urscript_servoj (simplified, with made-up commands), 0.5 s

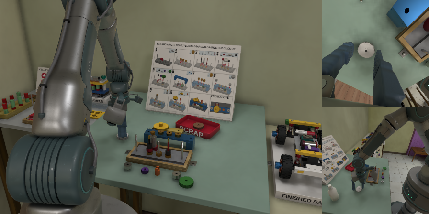R joints 8 39 102 0 39 -102, 575 -80 33, -2 0 -100, -100 -8 2, 54. Torso joints 317. Base. Camera -412 -162 579, 91 -6 -40, -7 -100 0
servoj([0.1437, 0.6886, 1.7856, -0.0082, 0.6818, -1.7844])
rq_move(102)
set_torso([0.317])
set_base([0.000, 0.000, 0.0000])

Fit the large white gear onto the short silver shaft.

servoj([0.1430, 0.7282, 1.7760, -0.0086, 0.6517, -1.7836])
